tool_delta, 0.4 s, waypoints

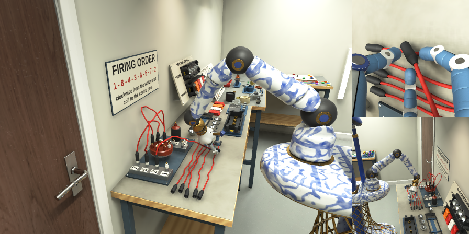R 182 586 1031, 48 81 34, -66 59 -47, 30, tips 0 -23 146, 20 11 146, -20 11 147. Base. Camera 623, -1 37 93, 100 3 0

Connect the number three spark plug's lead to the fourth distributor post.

R500500513500499500499t500500500i500500500m500500500 B500500500
